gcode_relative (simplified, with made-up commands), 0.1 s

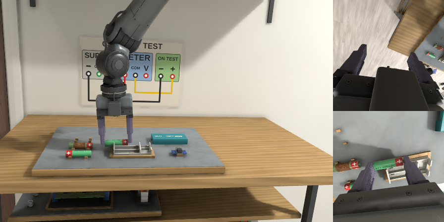R 304 -430 857, 1 -7 -100, -27 -96 7, 64. L 392 -34 1080, 0 0 -100, 0 -100 0, 94. Base. Camera -493 -210 1145, 88 -41 -24, -41 -91 6

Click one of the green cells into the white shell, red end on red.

T1 G91 G1 X0.0 Y0.0 Z0.0 A0.0 B0.0 C0.0 S53.0
